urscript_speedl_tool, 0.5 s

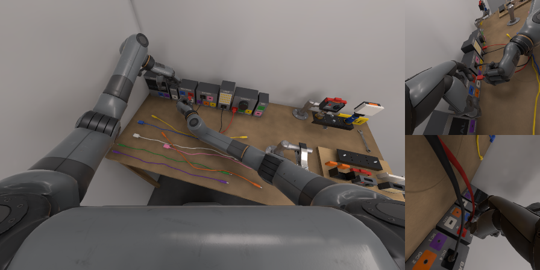R -79 538 558, 24 16 96, -97 0 25, 0, tips 25 43 122, 25 60 122, 6 35 77, -12 33 68. L -165 466 575, 6 100 -2, -96 6 -27, 25, tips 17 -18 108, 27 -75 109, 6 -44 75, -13 -41 66. Base. Head 0 58. Camera 1441, 0 85 53, 100 0 0

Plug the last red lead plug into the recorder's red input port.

speedl(in_tool([-0.001, 0.001, 0.014, -0.03, -0.06, 0.03]), a=5) # right
rq_move(255) # right
set_thumb([0.000, 0.000, 0.000]) # right
set_index([0.000, 0.000, 0.000]) # right
set_middle([0.000, 0.000, 0.000]) # right
set_ring([0.000, 0.000, 0.000]) # right
speedl(in_tool([0.000, 0.000, 0.000, 0.00, 0.00, 0.00]), a=5) # left
rq_move(188) # left
set_thumb([0.000, 0.000, 0.000]) # left
set_index([0.000, 0.000, 0.000]) # left
set_middle([0.000, 0.000, 0.000]) # left
set_ring([0.000, 0.000, 0.000]) # left
set_base([0.000, 0.000, 0.000])
set_head([0.00, 0.00])
